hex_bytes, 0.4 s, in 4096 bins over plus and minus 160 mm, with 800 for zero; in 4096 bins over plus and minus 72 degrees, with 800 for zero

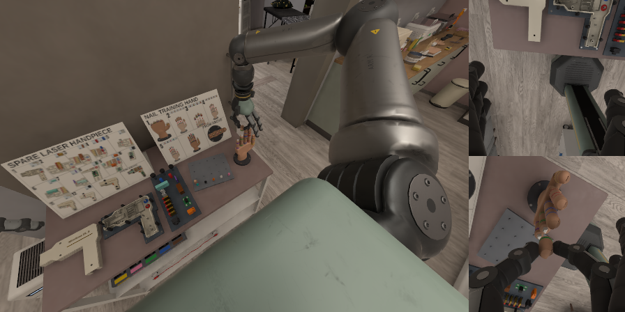R 37 487 532, 3 100 -2, 90 -4 -44, 12, tips 0 -17 144, 23 80 145, 0 13 146, -23 80 144. L -491 356 38, 0 100 0, 82 0 57, 126, tips 0 76 145, 23 -74 147, 0 -74 147, -23 -74 147. Base. Head -35 53. Camera 746, 0 80 60, 100 0 0

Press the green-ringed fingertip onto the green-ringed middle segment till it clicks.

80280783E8128057EEFFF800800800800800800800800800800800800800800800800800800000800800800800800800800800800800800800800800800800800
